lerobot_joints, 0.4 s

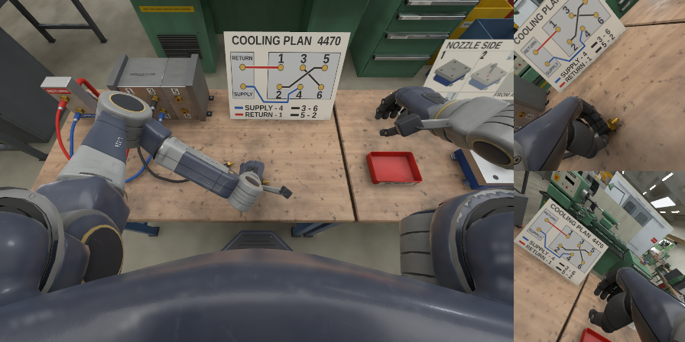R joints 106 100 -84 138 68 -48 47, 380 -300 1151, 21 0 -98, 98 0 21, 26, tips 15 26 124, 21 67 125, 4 68 126, -12 68 122, -28 70 110. L joints 11 67 -127 108 17 -80 116, 340 -2 876, 0 0 -100, -99 13 0, 12, tips 15 -33 124, 21 -61 125, 4 -58 126, -13 -55 122, -27 -55 109. Torso joints 683. Base. Head 0 66. Camera 92 -1 1521, 41 0 -91, 0 -100 0
{"right_j1.pos": 105.5, "right_j2.pos": 99.6, "right_j3.pos": -84.1, "right_j4.pos": 137.7, "right_j5.pos": 67.5, "right_j6.pos": -47.7, "right_j7.pos": 46.5, "right_grip.pos": 27, "right_thumb_x.pos": 14.9, "right_thumb_y.pos": 26.4, "right_thumb_z.pos": 124.2, "right_index_x.pos": 21.3, "right_index_y.pos": 67.0, "right_index_z.pos": 125.1, "right_middle_x.pos": 3.9, "right_middle_y.pos": 67.8, "right_middle_z.pos": 125.5, "right_ring_x.pos": -12.3, "right_ring_y.pos": 67.8, "right_ring_z.pos": 121.6, "right_little_x.pos": -28.0, "right_little_y.pos": 69.6, "right_little_z.pos": 109.6, "left_j1.pos": 11.1, "left_j2.pos": 66.5, "left_j3.pos": -127.3, "left_j4.pos": 107.8, "left_j5.pos": 16.9, "left_j6.pos": -79.7, "left_j7.pos": 116.2, "left_grip.pos": 12, "left_thumb_x.pos": 15.5, "left_thumb_y.pos": -32.9, "left_thumb_z.pos": 124.1, "left_index_x.pos": 21.3, "left_index_y.pos": -60.8, "left_index_z.pos": 125.5, "left_middle_x.pos": 4.1, "left_middle_y.pos": -58.2, "left_middle_z.pos": 125.8, "left_ring_x.pos": -12.8, "left_ring_y.pos": -55.2, "left_ring_z.pos": 122.3, "left_little_x.pos": -27.3, "left_little_y.pos": -55.4, "left_little_z.pos": 108.9, "t1.pos": 683.0, "forward.pos": 0.0, "left.pos": 0.0, "turn_left.pos": 0.0, "pan.pos": 0.0, "tilt.pos": 65.9}

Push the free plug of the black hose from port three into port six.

{"right_j1.pos": 105.5, "right_j2.pos": 99.6, "right_j3.pos": -84.2, "right_j4.pos": 137.7, "right_j5.pos": 67.4, "right_j6.pos": -47.7, "right_j7.pos": 46.6, "right_grip.pos": 27, "right_thumb_x.pos": 14.9, "right_thumb_y.pos": 26.4, "right_thumb_z.pos": 124.2, "right_index_x.pos": 20.9, "right_index_y.pos": 67.1, "right_index_z.pos": 125.2, "right_middle_x.pos": 3.9, "right_middle_y.pos": 67.7, "right_middle_z.pos": 125.5, "right_ring_x.pos": -12.3, "right_ring_y.pos": 67.5, "right_ring_z.pos": 121.7, "right_little_x.pos": -28.0, "right_little_y.pos": 69.4, "right_little_z.pos": 109.6, "left_j1.pos": 14.3, "left_j2.pos": 73.0, "left_j3.pos": -121.3, "left_j4.pos": 115.9, "left_j5.pos": 24.1, "left_j6.pos": -84.5, "left_j7.pos": 113.6, "left_grip.pos": 0, "left_thumb_x.pos": 17.5, "left_thumb_y.pos": -55.1, "left_thumb_z.pos": 115.7, "left_index_x.pos": 20.6, "left_index_y.pos": -48.5, "left_index_z.pos": 121.3, "left_middle_x.pos": 4.4, "left_middle_y.pos": -50.2, "left_middle_z.pos": 122.4, "left_ring_x.pos": -12.6, "left_ring_y.pos": -53.1, "left_ring_z.pos": 121.6, "left_little_x.pos": -27.3, "left_little_y.pos": -55.3, "left_little_z.pos": 108.9, "t1.pos": 683.5, "forward.pos": 0.0, "left.pos": 0.0, "turn_left.pos": 0.0, "pan.pos": 0.0, "tilt.pos": 65.8}
